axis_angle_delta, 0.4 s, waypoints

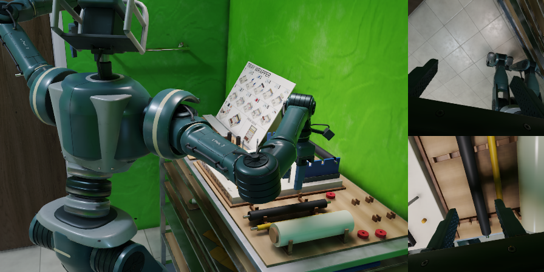R 203 -489 126, 0 0 -100, -65 -76 0, 56. L 356 412 328, 0 0 -100, 0 -100 0, 110. Base. Camera -768 -771 640, 80 46 -37, 51 -86 3

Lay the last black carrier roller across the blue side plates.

right position: 0.0 0.0 -1.7; rotation: 0.24 0.76 0.60 0.1; gripper: 3.8
left position: 0.0 0.0 0.0
base: 0.0 0.0 0.0
